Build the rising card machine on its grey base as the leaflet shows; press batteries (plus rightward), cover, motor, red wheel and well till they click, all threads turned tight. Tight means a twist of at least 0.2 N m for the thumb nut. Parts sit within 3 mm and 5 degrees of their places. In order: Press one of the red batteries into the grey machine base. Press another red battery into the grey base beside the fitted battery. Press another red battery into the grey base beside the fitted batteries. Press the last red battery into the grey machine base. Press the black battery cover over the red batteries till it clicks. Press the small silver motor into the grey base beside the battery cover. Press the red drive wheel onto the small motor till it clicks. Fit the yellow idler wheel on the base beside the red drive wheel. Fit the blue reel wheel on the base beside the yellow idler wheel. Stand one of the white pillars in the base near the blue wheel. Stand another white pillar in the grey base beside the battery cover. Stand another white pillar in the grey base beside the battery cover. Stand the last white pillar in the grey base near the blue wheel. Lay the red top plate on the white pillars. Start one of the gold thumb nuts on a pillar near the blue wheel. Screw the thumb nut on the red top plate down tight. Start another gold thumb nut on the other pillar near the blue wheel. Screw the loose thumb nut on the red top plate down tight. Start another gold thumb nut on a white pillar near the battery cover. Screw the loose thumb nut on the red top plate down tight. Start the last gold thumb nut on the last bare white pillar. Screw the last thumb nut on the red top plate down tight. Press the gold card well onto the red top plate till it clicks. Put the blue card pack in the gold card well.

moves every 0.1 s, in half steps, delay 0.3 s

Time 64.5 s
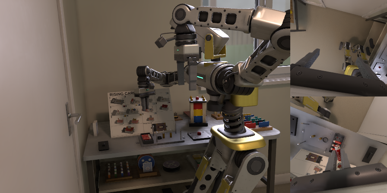C511 R493588584502600496432499426013e529552645 L528533445500600500486500599110e589495410

R502600499501424504500
R500578497500440503500
R500552500500460503500
R501526502501480502500
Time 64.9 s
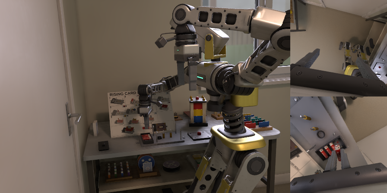C511 R494613582502600500489500401013e530560644 L528532445500600500486500599110e589495410

R501508502
R500500500500498500500
hold
hold
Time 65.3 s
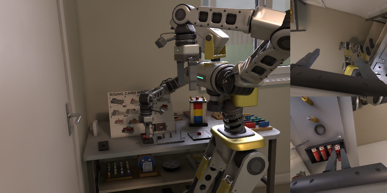C511 R494623582500600500515500401013e532563643 L528532445500600500486500599110e589495410

hold
hold
hold
R497498500
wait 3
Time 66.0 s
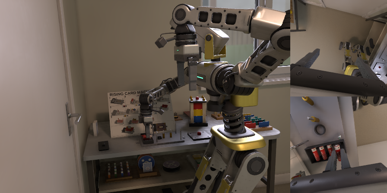C511 R494623582500600500515500401013e532563643 L528532445500600500486500599110e589495410

R502506499
R503512500
R503512500
R500510500
R497506500
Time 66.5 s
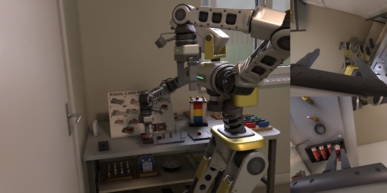C511 R494623582500600500515500401013e531563643 L528532445500600500486500599110e589495410

R497504500
R497506500
R500510500
R500514500
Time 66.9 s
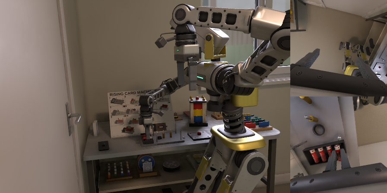C511 R494626582500600500515500401013e532564643 L528532445500600500486500599110e589495410

R500518500
R500518500
R500520500
R500516500
